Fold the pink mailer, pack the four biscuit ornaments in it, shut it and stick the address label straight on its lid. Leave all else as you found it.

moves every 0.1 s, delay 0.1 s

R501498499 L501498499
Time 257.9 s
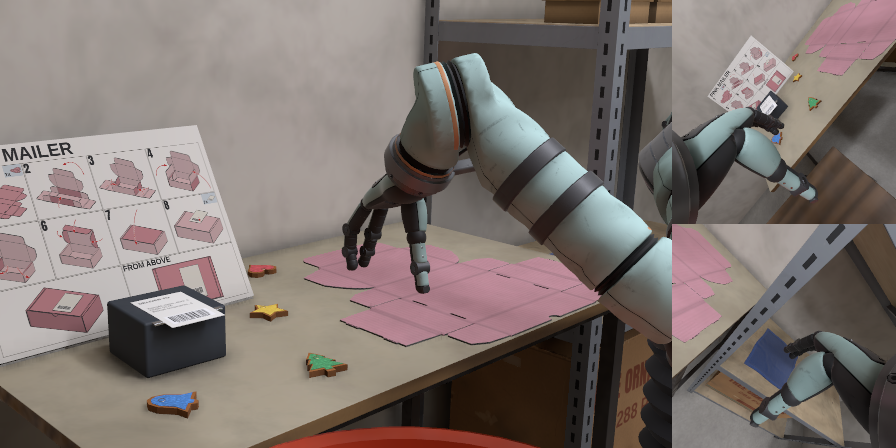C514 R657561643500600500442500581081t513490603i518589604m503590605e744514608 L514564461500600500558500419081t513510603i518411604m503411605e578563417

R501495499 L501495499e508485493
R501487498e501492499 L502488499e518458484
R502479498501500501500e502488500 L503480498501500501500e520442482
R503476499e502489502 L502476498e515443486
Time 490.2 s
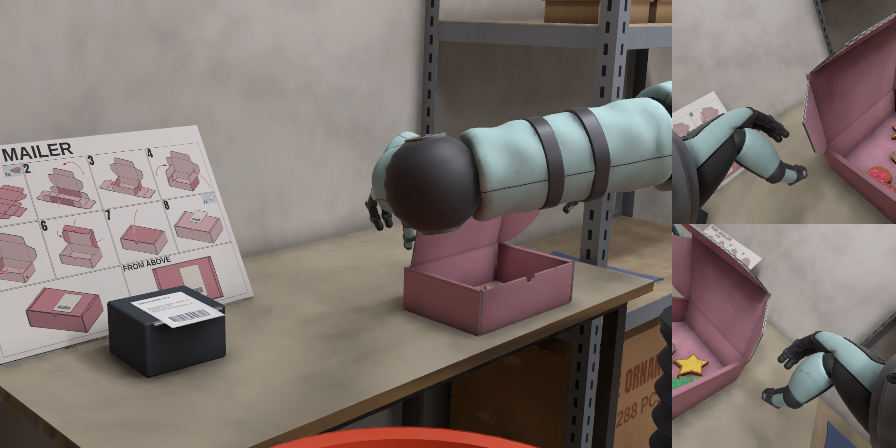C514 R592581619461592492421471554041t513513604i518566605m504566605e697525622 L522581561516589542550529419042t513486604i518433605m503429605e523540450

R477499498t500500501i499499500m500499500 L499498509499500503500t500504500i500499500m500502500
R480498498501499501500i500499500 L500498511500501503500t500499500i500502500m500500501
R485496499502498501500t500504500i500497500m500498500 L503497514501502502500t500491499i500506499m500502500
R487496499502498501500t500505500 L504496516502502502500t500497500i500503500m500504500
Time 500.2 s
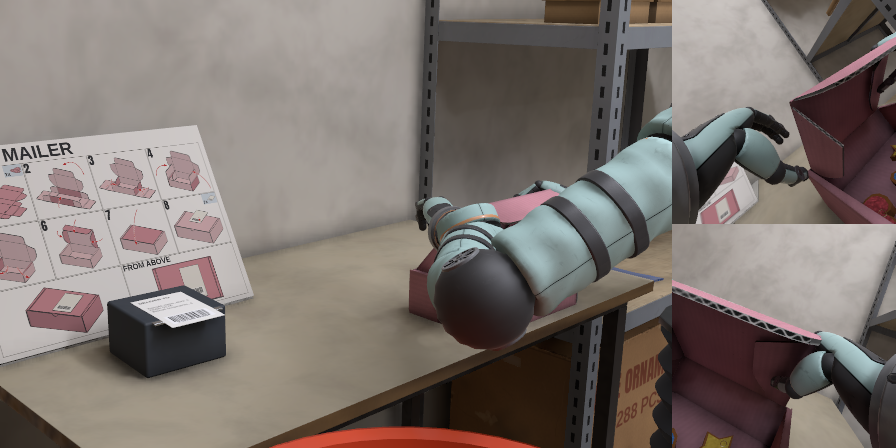C514 R573586599423564505449434556001t511531603i519545605m502545603e686563614 L536582560498571571532567433047t513491605i518431605m504432605e534563441

L509465497487495495500t500502500i500497500m500497500
L518468499484495494500
L525472502483495494500t500503500m500498500
L529477507483495494500t500503500i500498500m500498500
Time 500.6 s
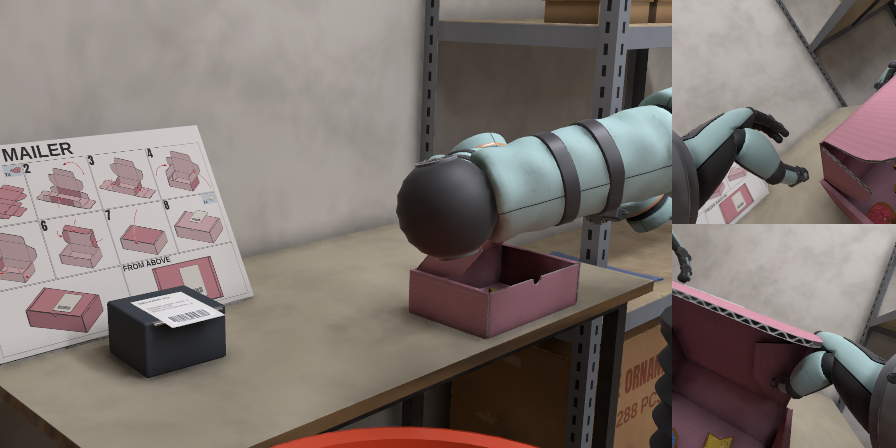C514 R573586599423564505449434555001t510531603i514545604m502545603e686563614 L539568558499582558541553426050t513492605i518429605m504429605e525542445

L530483513483495494500t500503500i500497500m500497500
L530489518483495494500t500503500i500497500m500497500
L529495523483494494500t500503500i500497500m500497500
L528498525483494494500t500503500i500497500m500497500
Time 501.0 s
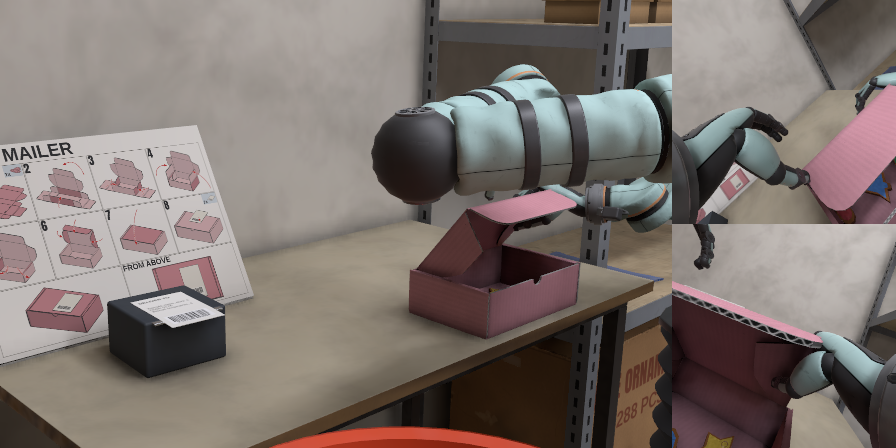C514 R573586599423564505449434555001t510531603i514545604m502545603e686563614 L551561562504593535551529419057t513495605i518426605m504426605e520535466

Rt498516494m502491495 L527500526484495495500t500503500i500497500m500497500
L529501528487496496500t500503500
L529503527489497496500m500498500
L519510519491498496500i500499500
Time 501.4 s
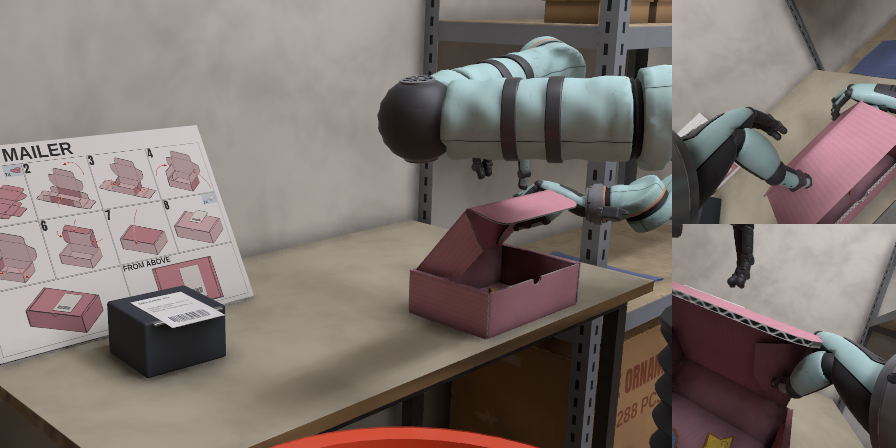C514 R573586599423564505449434556001t510531604i514545604m503545603e686563614 L564562573509599513559505419063t513499605i518423606m504423605e524529493

L507518509494499496500
L501522502496500496500
L499522500
L498520500504500502500
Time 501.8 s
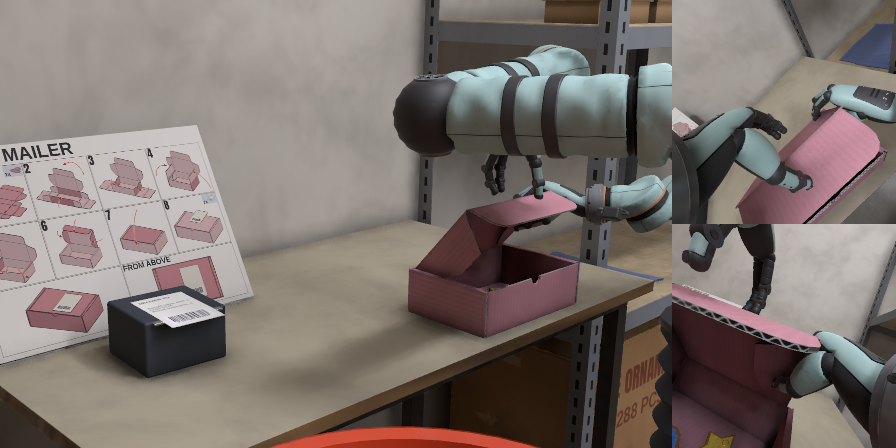C514 R573586599423564505449434556001t509531604i514545604m503545603e686563614 L569569579515599502560492421065t513500605i518422606m503422605e528531502

Rt499512495i502491496m501493496 L499517500508500506500
Rt500504499i501497499m500498499 L500510500506500505500
Rt501500500i500501500m500501500 Lt499498500
Rt500499500i499502500m500502500
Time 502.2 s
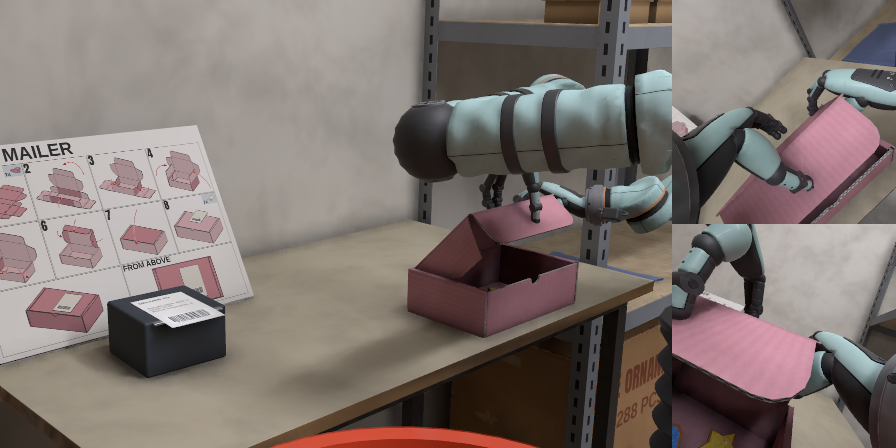C514 R573586599423564505449434556002t509530604i515544604m503545603e686563614 L568577579511599508560500420067t513501605i518422606m503422605e528538501

Ri499502500m500502500
Rt500499500i499502500m500502500
Rt501497499i499505500m500505500
Rt503496500i501507501m500506501
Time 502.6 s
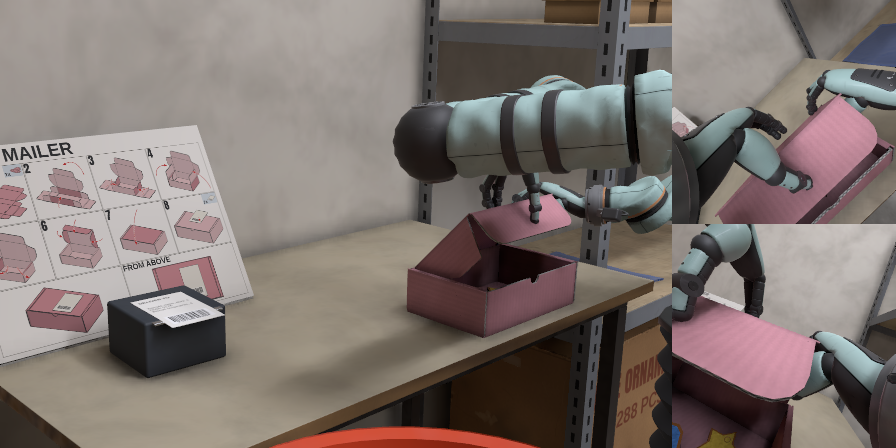C514 R573586599423564505449434556008t509527604i514548604m503548604e686563614 L568577580510599509560501420065t513500605i518422606m503422605e528538501

Rt504497500i503506501 L500499499t499499500
Rt505498500
Rt504497500i503503500m501503501
R502499498502498500500t504497500i502503500m501503501
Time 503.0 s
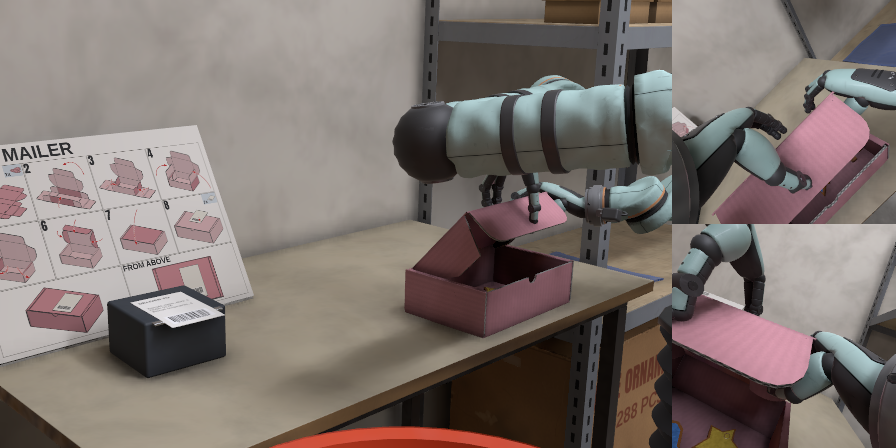C514 R573586599423564505449434556019t511522604i516554605m503554605e686563614 L568577580510599509560501420065t512499604i518422606m503422605e528538501

R503500498504496499500t503497500i501503500m500504500
R503501498505496499500t502496500i500504500m500504500
R504501498504496500500t501496500
R504501498504495500500t500494500i500505500m500505500
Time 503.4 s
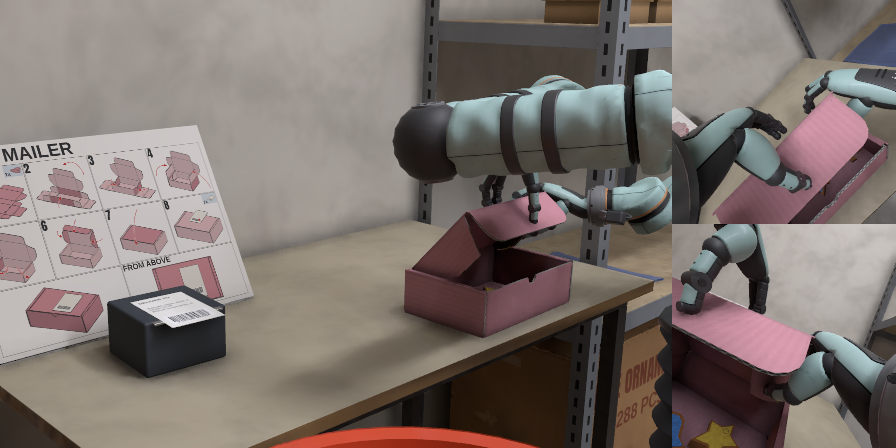C514 R574587599424564505446432550027t515518604i518558605m503558605e687562614 L568577580510599509560501420065t512499604i518422606m503422605e528538501

R504501499505495499500i500503500 Lt501500500
R506500501506497498500t499493500i500506500m500506500
R508499503507498497500t499498500m500503500
R509498504508498497500t499497500i500507499m500505500
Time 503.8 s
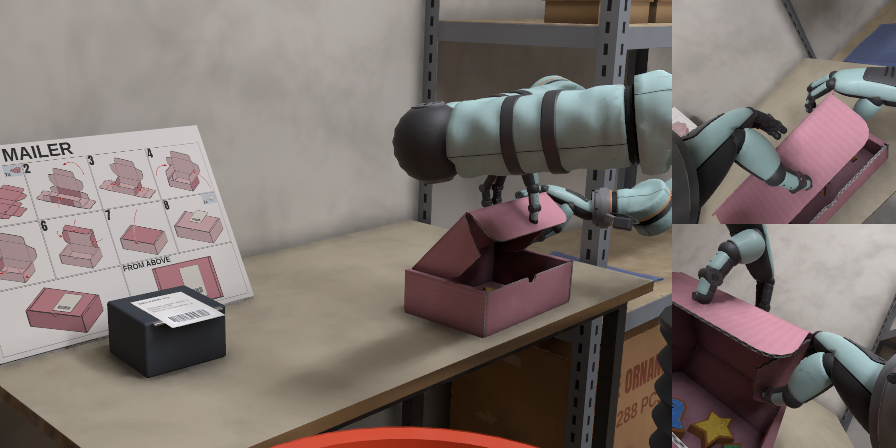C514 R576588599424565505442429541039t514512604i518564605m503564605e690560615 L568577580510599509560501420065t513500604i518422606m503422605e528538501

R510497506507498497500t499499500i500503500e506487505
R515494511504499498500i500501500e512483505
R518490516t499498500i500501500m500503500e518481504
R512492516499498494500
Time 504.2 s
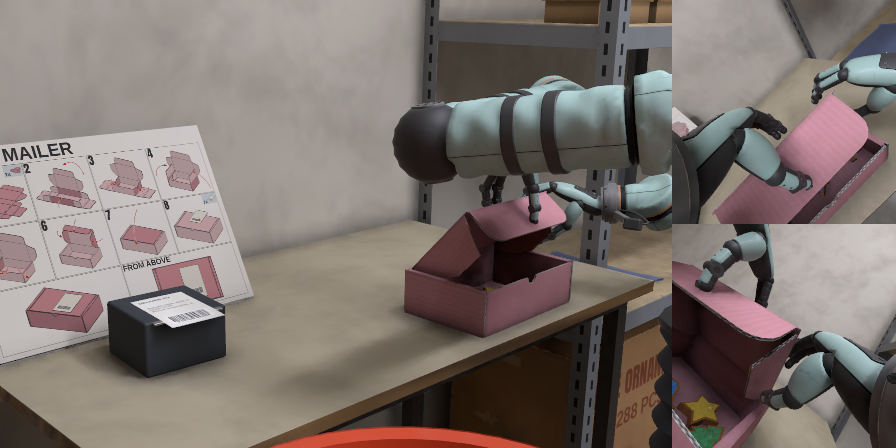C514 R581587603427567510438428533046t513510604i518570605m503568605e694554617 L568577580510599509560501420065t513500604i518422606m503422605e528538501

R505497515497496487500t500498500i500502500m500502500
R501500515496495484500t500496500i500503500m500504500
R498501514495495483500t500498500i500502500m500502500
R495503512496493483500t500496500i500504500m500504500
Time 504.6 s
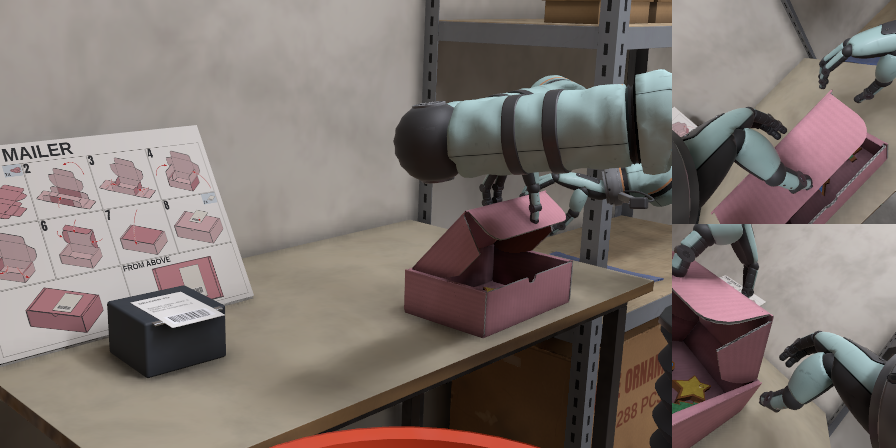C514 R585586609435576505429438532050t513508604i518571605m503571605e696540621 L568577580510599509560501420065t513500604i518422606m503422605e528538501

R492504510498491485500t500498500i500502500m500502500
R489506508499488487500t500496500i500503500m500503500
R486509505500485488500t500498500
R485510505501485489500t500497500i500503500m500503500
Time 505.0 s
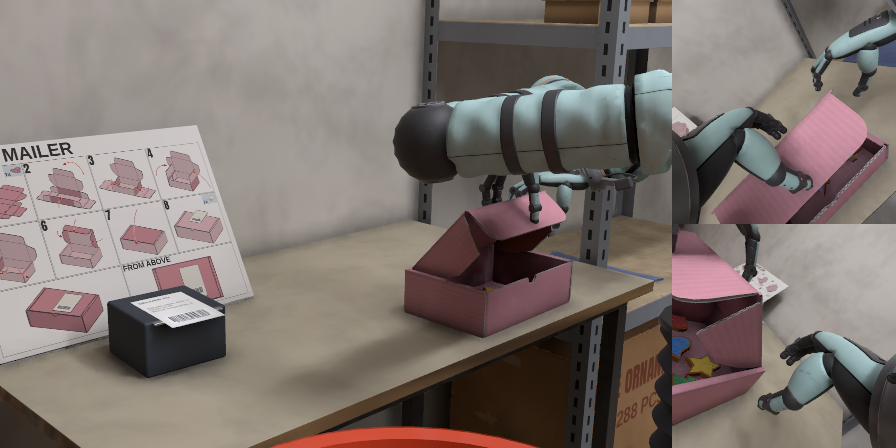C514 R582589615457590492411460522058t513504604i518575605m503575605e686526623 L568577580510599509560501420066t513500604i518422606m503422605e528538501

R484509505501485489500 Lt499499500
R484509505500485489500t500497500i500502500m500503500
R485508505500486489500t500498500
R491504502501492493500i500501500
